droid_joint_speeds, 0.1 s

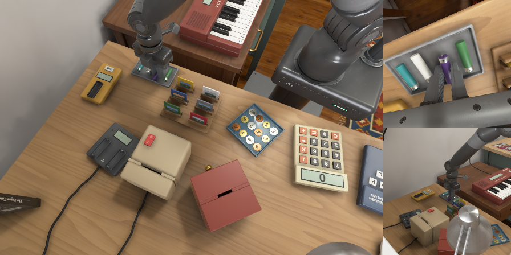R joints 39 37 -22 106 20 41 -73, 365 -460 20, 0 0 -100, -1 100 0, 14. Camera 703 -129 633, -34 -19 -92, -51 86 1

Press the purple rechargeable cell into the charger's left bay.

[-0.03, -0.10, -0.04, -0.01, -0.05, 0.11, 0.04, 1.00]
